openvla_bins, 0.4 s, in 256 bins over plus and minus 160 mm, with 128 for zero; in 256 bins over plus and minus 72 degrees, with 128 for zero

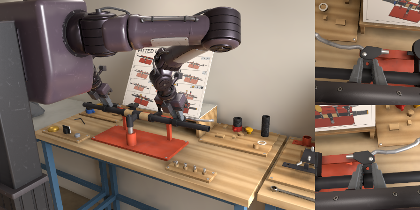R 81 48 1157, 34 66 67, 83 13 -54, 18. L -226 -4 1361, 33 66 67, 83 14 -55, 18. Base. Camera 545, -5 -95 -32

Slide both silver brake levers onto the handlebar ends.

117 126 135 128 128 128 0 138 130 121 128 128 128 1 128 128 128
